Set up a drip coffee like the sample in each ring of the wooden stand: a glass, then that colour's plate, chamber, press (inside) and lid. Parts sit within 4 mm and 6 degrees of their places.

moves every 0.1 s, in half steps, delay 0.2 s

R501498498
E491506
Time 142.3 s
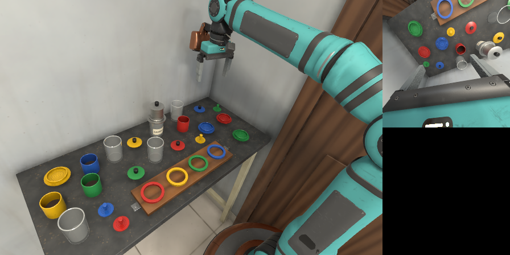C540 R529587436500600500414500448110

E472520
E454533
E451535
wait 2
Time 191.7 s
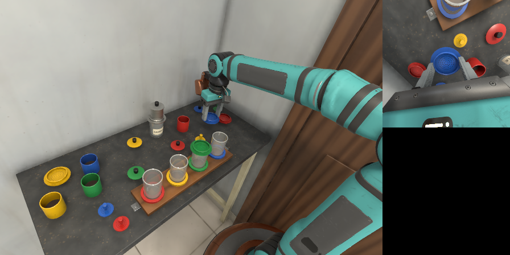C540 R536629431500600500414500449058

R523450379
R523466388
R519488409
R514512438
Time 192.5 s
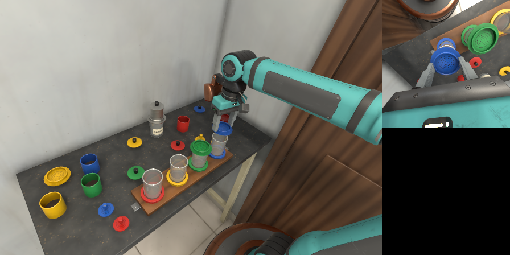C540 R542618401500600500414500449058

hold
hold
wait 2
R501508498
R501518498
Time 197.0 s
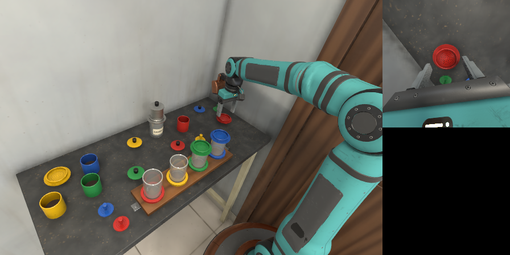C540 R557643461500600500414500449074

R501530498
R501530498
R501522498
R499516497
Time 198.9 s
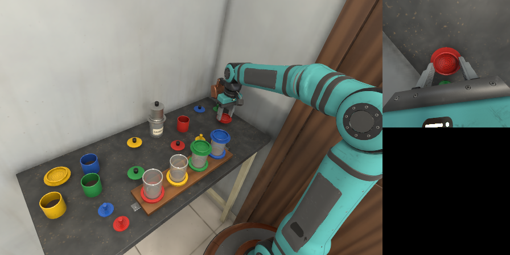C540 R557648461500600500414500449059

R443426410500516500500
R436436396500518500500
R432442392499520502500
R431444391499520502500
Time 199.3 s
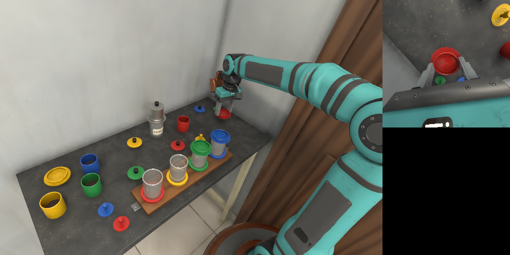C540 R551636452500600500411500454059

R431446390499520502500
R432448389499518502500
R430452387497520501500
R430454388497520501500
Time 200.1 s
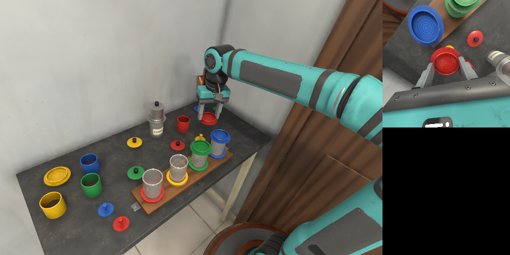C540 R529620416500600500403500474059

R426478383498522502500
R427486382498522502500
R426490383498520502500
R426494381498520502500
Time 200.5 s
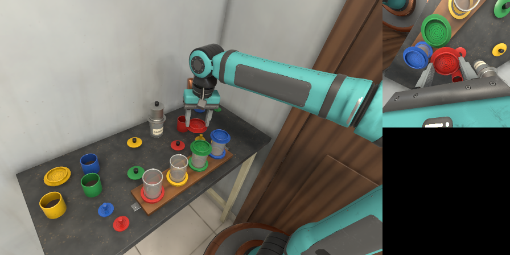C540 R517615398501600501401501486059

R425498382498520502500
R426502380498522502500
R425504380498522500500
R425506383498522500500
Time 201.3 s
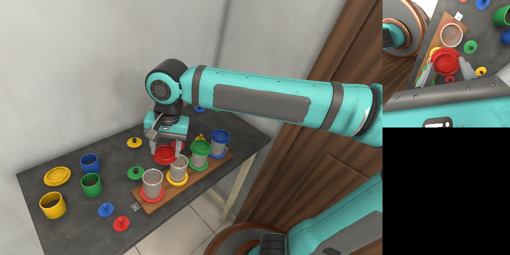C540 R494615362501600501400501508059

R487516478500504500500
R495508491500502500500
hold
hold
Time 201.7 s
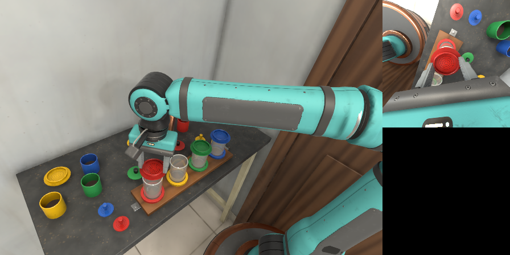C540 R487619350500600500401500515059

hold
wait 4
R504496501
hold
hold
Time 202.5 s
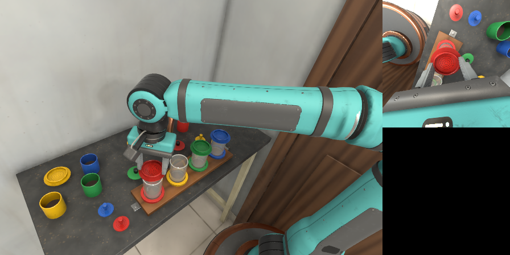C540 R486620350500600500401500516059

hold
hold
R502508498
R502518498
R502526498
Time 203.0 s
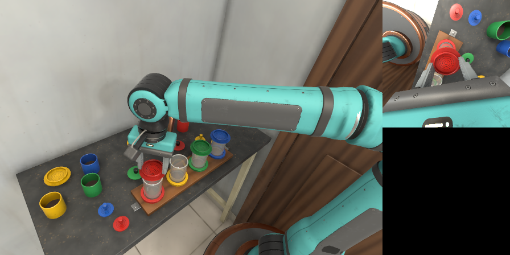C540 R486620350500600500401500516059

R502526498
R502522500
R502518500
R502514500
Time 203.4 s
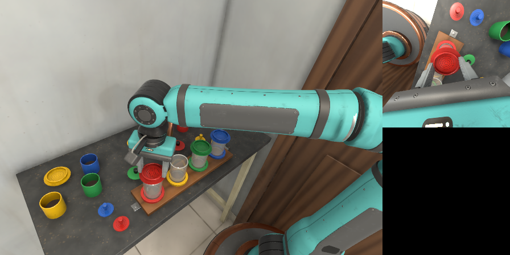C540 R486624350500600500401500516059

R502510500
hold
hold
hold
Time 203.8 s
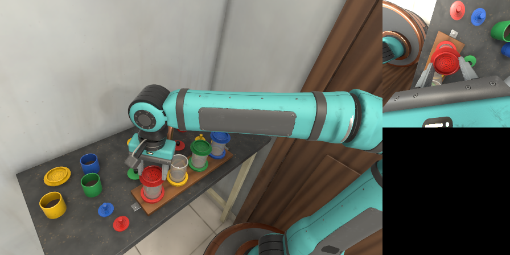C540 R486626350500600500401500515059

hold
R502498498500500500515
hold
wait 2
R502486500
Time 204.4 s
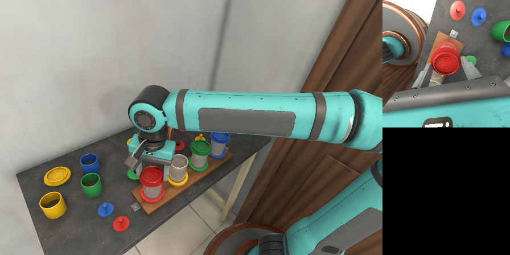C540 R486627350500600500401500516074

R498466500
R476454504500502500500
R444458507500504500500
R411478512500506500500
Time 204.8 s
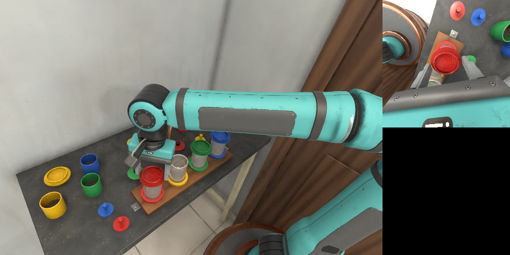C540 R486625350500600500401500516074

R385502515500508500500
R371518517500508500500
R365528517500508502500
R363530517500510502500
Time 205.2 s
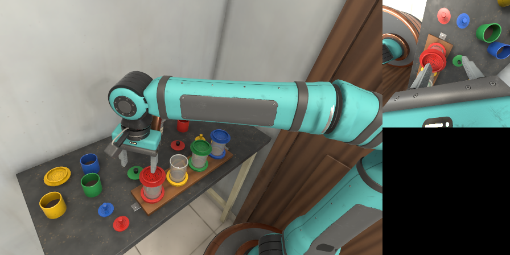C540 R474620352501600500402500518074

R363532519500510502500
R363532519500510502500
R363532519500508502500
R362532519500508502500
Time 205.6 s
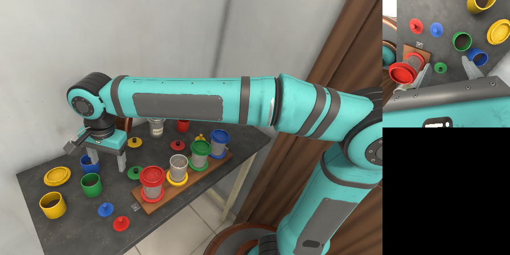C540 R454625354500600500403500523074

R362532518500508500500
R366538519500510500500
R374546518
R400552514501508502500
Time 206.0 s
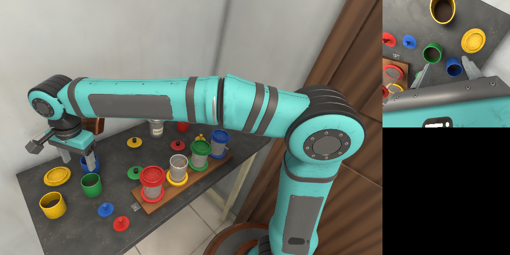C540 R431630358500600500404500527074

R433554509
R465544503
hold
hold
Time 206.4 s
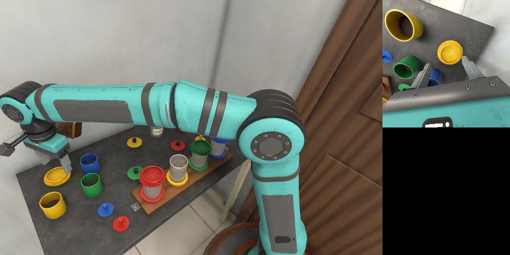C540 R411640361501600500405501532074

hold
R502498499
hold
hold
hold
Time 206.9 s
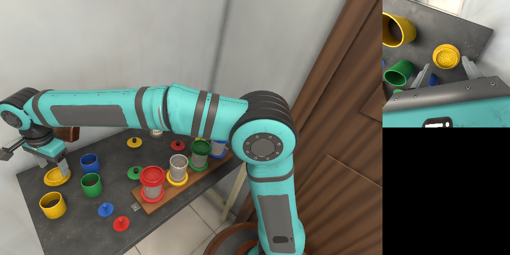C540 R409643361500600500405500533074

R502510499
R502522499
R502530499
R502528499
R502520499
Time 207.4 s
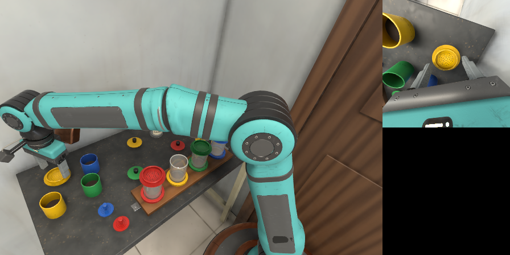C540 R408646361500600500405500533074

R502514499
hold
hold
hold
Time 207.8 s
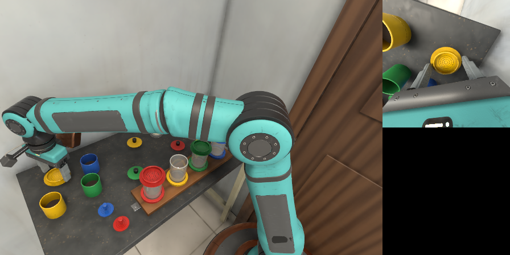C540 R408650361500600500405500533074

hold
R504498499500500500460
R502498499500500500460
R502496499500500500460
R502496499500500500490
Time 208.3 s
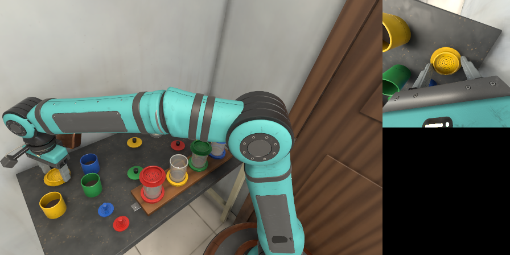C540 R408650361500600500405500533059

R504484499500500500490
R506462500500500500490
R515430501
R530402502501496502500
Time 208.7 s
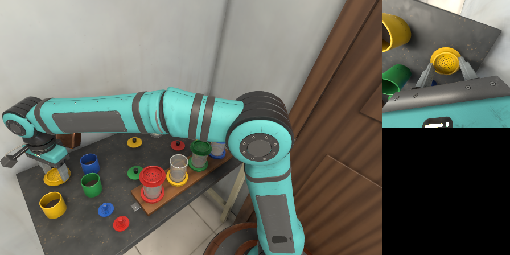C540 R408649361500600500405500533059

R554388503500494500500
R580392505500492500500
R603406506500490500500
R622422508500488500500
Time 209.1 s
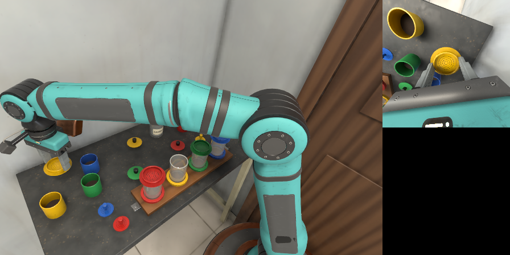C540 R414635361500600500405500531059

R632438508500486500500
R638450509500486500500
R640460507500486500500
R642466507500486500500
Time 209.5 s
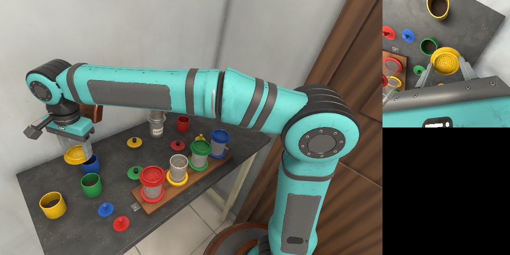C540 R433622363500600500403500524059

R643472508500486498500
R644476508500484498500
R646482509500484498500
R647486510500484500500
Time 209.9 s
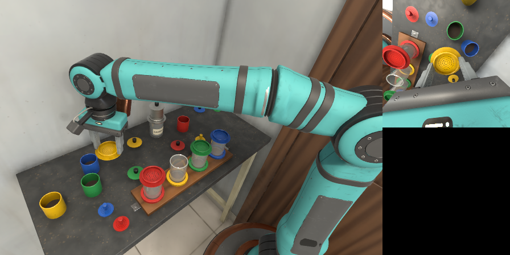C540 R455617364500600500401500516059

R646492509500486500500
R646496509502486500500
R643500508502486500500
R639504509502486500500
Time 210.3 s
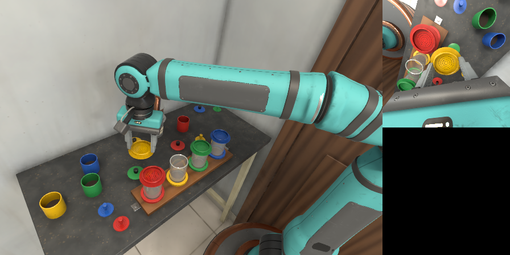C540 R479615366499600500400500508059

R620512506500488498500
R588522504500490498500
R554522502
R526516500
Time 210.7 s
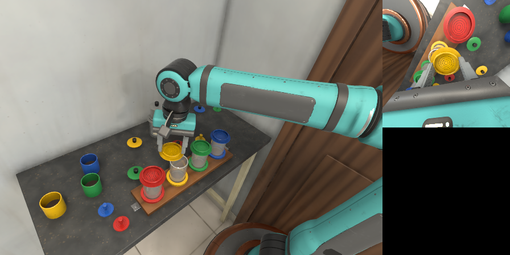C540 R500617367499600500400499500059

hold
hold
hold
hold
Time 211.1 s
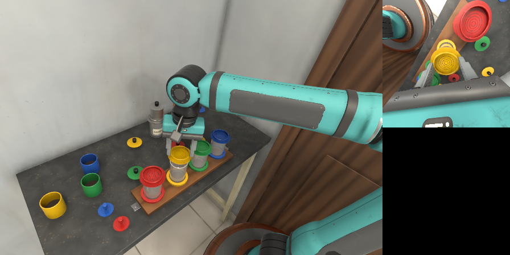C540 R505620367500600500400500498059

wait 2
R502508500
R502518500
R502526500
R500526498
R502522498
R500518498
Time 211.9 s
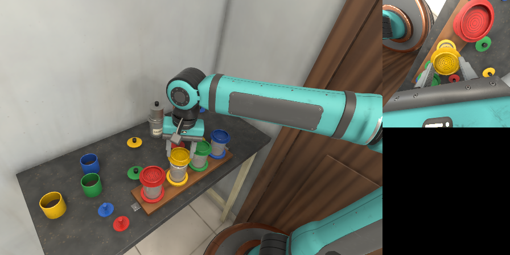C540 R505622367500600500400500498059

R502514500
R502510500
hold
hold
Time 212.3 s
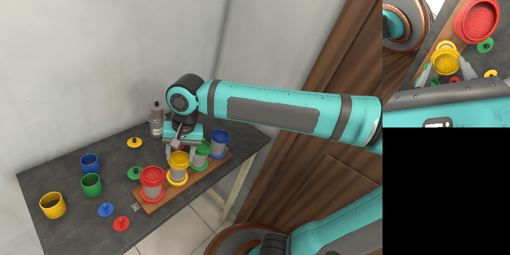C540 R505626367500600500400500498059

hold
R502498498500500500515
hold
hold
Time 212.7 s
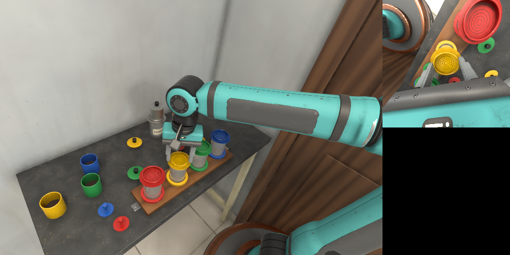C540 R505627367500600500400500498059

hold
R500496498
R498480498
R492462500
R470454501
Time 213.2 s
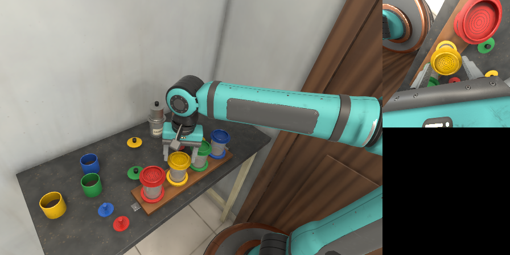C540 R505626367500600500400500498074

R442458503
R410478505
R386498504
R374512506
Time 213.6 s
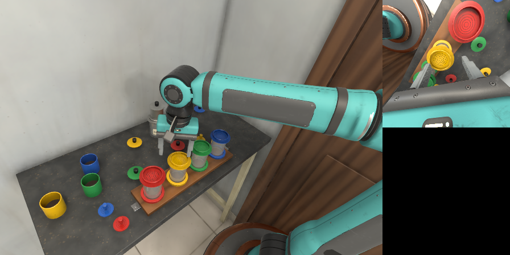C540 R499620368500600500400500498074

R370520506
R370522506
R370522506
R370522506
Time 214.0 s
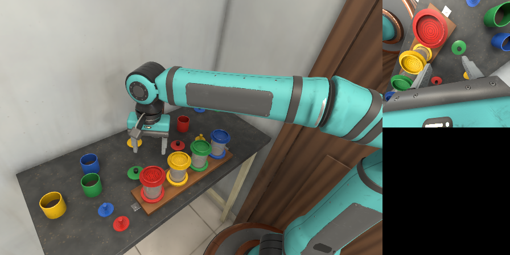C540 R479622369501600500400501498074

R370522506
R372522506
R372522506
R376524506
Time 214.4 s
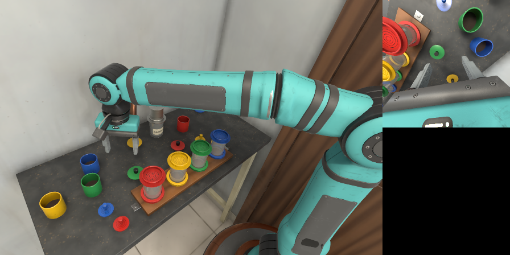C540 R460625370501600500400501498074

R386528506
R412532504
R442532503
R472522502
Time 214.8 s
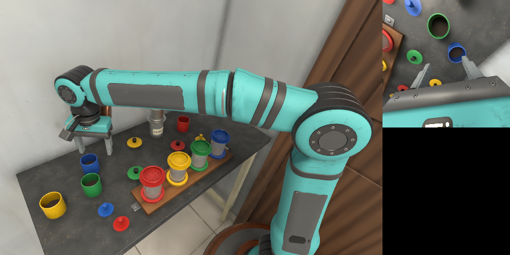C540 R437630371501600500400501498074

R490510500
hold
hold
hold
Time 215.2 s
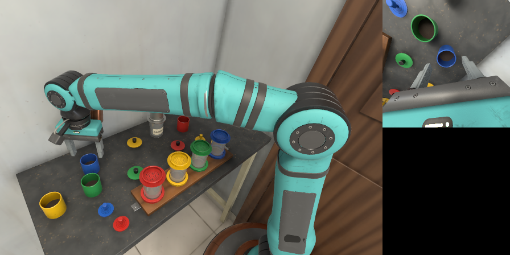C540 R431634371501600500400501498074

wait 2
R502518498500500500493
R502540498
R502552498
R502550500
R504538500
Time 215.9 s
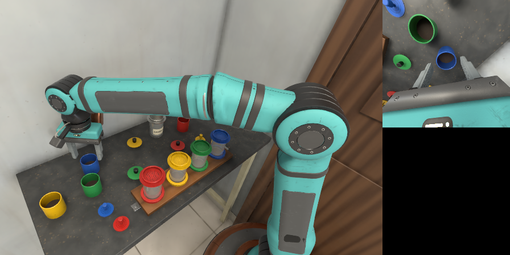C540 R431638371501600500400501498067

R504528500
R502514500
hold
hold
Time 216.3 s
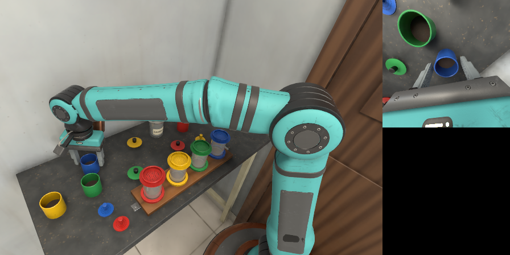C540 R431645371501600500400501498067

hold
hold
R504498498500500502460
R504498498500500502460
R502498498500500500460
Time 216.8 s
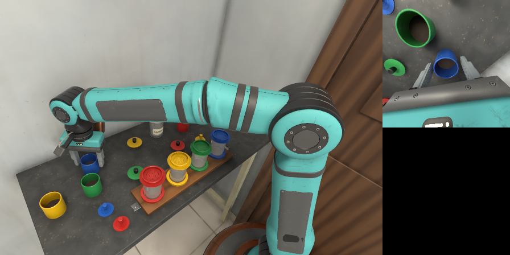C540 R431646371500600500400500498065

R502498500500500500490
R504484500500500500490
R508462502500500500490
R528438506
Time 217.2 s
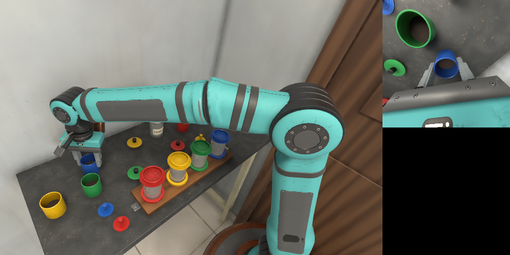C540 R431646371500600500400500498050

R558422515
R590420522
R614426528
R626438532
